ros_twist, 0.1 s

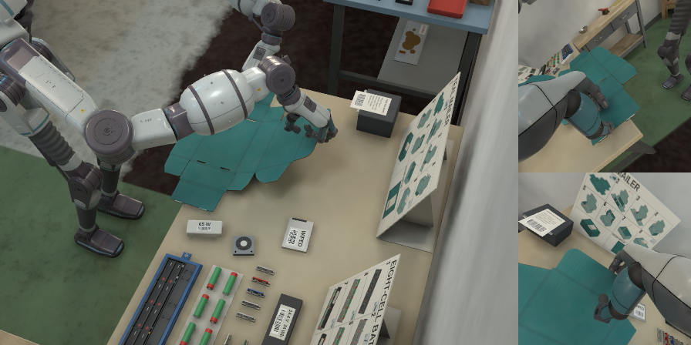R 894 -43 972, -12 -1 -99, 99 2 -12, 29, tips 24 24 133, 24 93 136, 9 54 93. L 636 214 843, 1 0 -100, 19 98 0, 35, tips 23 -31 153, 30 -85 154, 6 -86 155. Base. Camera 1212 -1196 2352, -23 57 -79, 94 34 -3

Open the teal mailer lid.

right_twist: {linear: {x: -0.174, y: -0.003, z: 0.159}, angular: {x: 0.00, y: -0.03, z: 0.16}}
right_gripper: {position: 0.029}
right_thumb: {thumb_x: 0.000, thumb_y: 0.000, thumb_z: 0.000}
right_index: {index_x: 0.000, index_y: 0.000, index_z: 0.000}
right_middle: {middle_x: 0.000, middle_y: 0.000, middle_z: 0.000}
left_twist: {linear: {x: -0.001, y: -0.004, z: -0.001}, angular: {x: 0.01, y: -0.01, z: -0.06}}
left_gripper: {position: 0.038}
left_thumb: {thumb_x: 0.000, thumb_y: 0.000, thumb_z: 0.000}
left_index: {index_x: 0.000, index_y: 0.000, index_z: 0.000}
left_middle: {middle_x: 0.000, middle_y: 0.000, middle_z: 0.000}
cmd_vel: {linear: {x: 0.000, y: 0.000}, angular: {z: 0.00}}
